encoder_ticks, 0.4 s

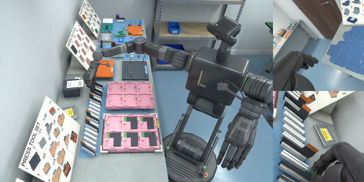R joints 120 106 -121 64 113 -56 -51, 283 -733 84, 0 0 -100, 100 2 0, 0, tips 15 38 124, 24 52 126, 7 52 126, -10 40 66, -22 39 59. L joints 110 18 -52 56 56 -104 28, 606 165 488, 0 0 -100, -100 0 0, 96, tips 15 12 123, 21 -106 124, 4 -106 125, -13 -107 122, -28 -104 102. Torso joints 290. Base. Camera 1109 106 1095, -64 -37 -67, -53 85 4
3413,3258,666,2781,3339,1411,1463,0,15,38,124,24,52,126,7,52,126,-10,40,66,-22,39,59,3295,2248,1457,2686,2684,870,2365,96,15,12,123,21,-106,124,4,-106,125,-13,-107,122,-28,-104,102,290,0,0,2048

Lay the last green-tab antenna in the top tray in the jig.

3408,3260,682,2785,3331,1402,1470,0,16,51,119,22,44,123,6,46,122,-10,40,61,-20,40,56,3295,2249,1458,2687,2684,869,2365,96,15,12,123,21,-106,124,4,-106,125,-13,-107,122,-28,-104,102,290,0,0,2048
